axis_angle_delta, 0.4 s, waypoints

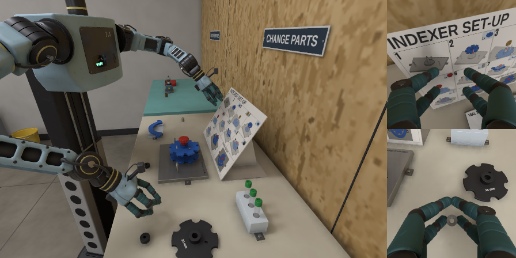R 370 -291 921, 61 28 -74, 42 -91 0, 0, tips 19 -7 130, 19 6 130, -19 16 131, -19 -14 131. L 523 249 1081, 64 0 -76, 0 -100 0, 39, tips 19 27 131, 19 -28 131, -19 -27 131, -19 28 131. Base. Camera 571 -699 1378, -16 88 -44, 98 17 -1

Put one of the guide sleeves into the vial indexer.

right position: 1.4 14.0 4.1; rotation: -0.01 0.00 1.00 25.6; thumb: 0.0 0.1 -0.1; index: 0.0 -0.3 -0.1; middle: 0.0 -0.6 -0.1; ring: 0.0 0.6 -0.2
left position: 0.0 0.0 0.0; gripper: 3.8; thumb: 0.0 0.0 0.0; index: 0.0 0.0 0.0; middle: 0.0 0.0 0.1; ring: 0.0 0.0 0.0
base: 0.0 0.0 0.0
